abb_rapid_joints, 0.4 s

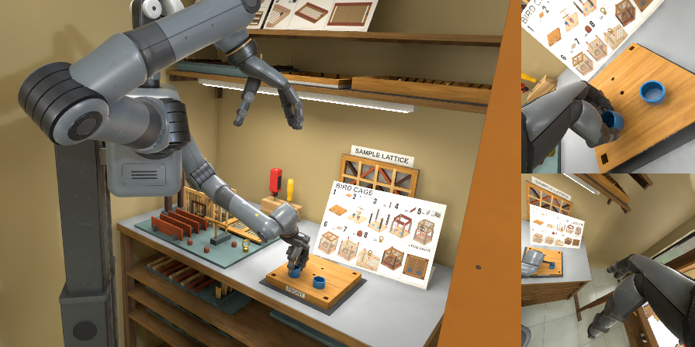R joints 98 139 -52 139 -58 82 -149, 301 -241 1441, 0 0 -100, 100 0 0, 96, tips 17 -13 122, 29 106 123, 6 107 125, -18 107 121. L joints 24 22 -60 86 2 -87 101, 512 99 888, -12 -4 -99, -76 -64 12, 31, tips 16 -22 124, 26 -69 124, 6 -69 124, -14 -43 56. Torso joints 857. Camera 94 -1093 1588, 22 93 -29, 98 -21 6
T_ROB_R: MoveAbsJ [98.5,138.6,-51.8,138.6,-58.2,81.7,-149.1], vmax, fine, tool0;
T_ROB_R: g_MoveTo 96.0;
T_ROB_R: Set_thumb [16.9,-12.7,121.9];
T_ROB_R: Set_index [29.1,106.0,123.5];
T_ROB_R: Set_middle [5.6,107.0,124.6];
T_ROB_R: Set_ring [-18.0,106.8,121.1];
T_ROB_L: MoveAbsJ [23.8,22.4,-59.8,85.8,2.5,-87.0,101.0], vmax, fine, tool0;
T_ROB_L: g_MoveTo 31.1;
T_ROB_L: Set_thumb [16.3,-21.7,123.5];
T_ROB_L: Set_index [25.5,-69.1,124.2];
T_ROB_L: Set_middle [5.6,-69.4,124.3];
T_ROB_L: Set_ring [-13.5,-42.6,56.4];
Set_torso [856.7];

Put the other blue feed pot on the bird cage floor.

T_ROB_R: Set_thumb [16.8,-12.7,121.9];
T_ROB_R: Set_index [29.1,105.9,123.5];
T_ROB_L: MoveAbsJ [24.0,21.7,-60.6,84.7,1.8,-87.3,101.4], vmax, fine, tool0;
T_ROB_L: g_MoveTo 16.2;
T_ROB_L: Set_thumb [20.3,-54.7,112.7];
T_ROB_L: Set_index [24.6,-52.0,118.6];
T_ROB_L: Set_middle [5.6,-52.5,117.6];
T_ROB_L: Set_ring [-13.4,-42.7,56.3];
